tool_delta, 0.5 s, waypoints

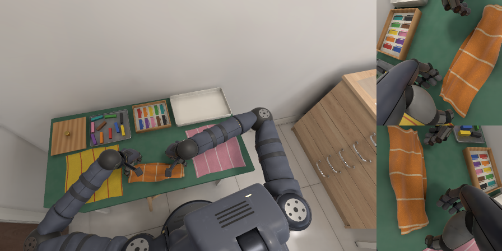R -14 858 280, 28 95 -10, -76 28 58, 60, tips 15 10 124, 20 85 126, 4 86 125, -13 83 121, -26 82 111. L -217 868 248, -14 96 -25, -39 -29 -88, 59, tips 15 -10 124, 21 -85 125, 4 -83 125, -13 -83 121, -27 -85 109. Base. Camera 924, 3 88 47, 100 -3 0

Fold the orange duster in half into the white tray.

R533501496491482476489t500506500i501496500m500494500r500498500l499508498 L498486499508487530490t500496500i500505500m500505500r500502500l500504500 B500500500
